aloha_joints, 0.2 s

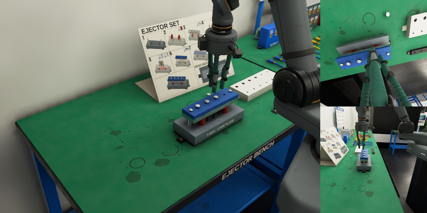R joints 24 4 22 111 -15 55 -57, 495 -223 143, -1 -1 -100, 25 -97 0, 29. Torso joints 761. Base. Camera 92 699 722, 47 -68 -56, -82 -57 0
[0.415, 0.078, 0.386, 1.934, -0.270, 0.965, -0.988, 0.23, 0.761, 0.000, 0.000, 0.000]

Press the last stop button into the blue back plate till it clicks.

[0.460, 0.074, 0.522, 1.740, -0.290, 1.033, -1.051, 0.27, 0.761, 0.000, 0.000, 0.000]
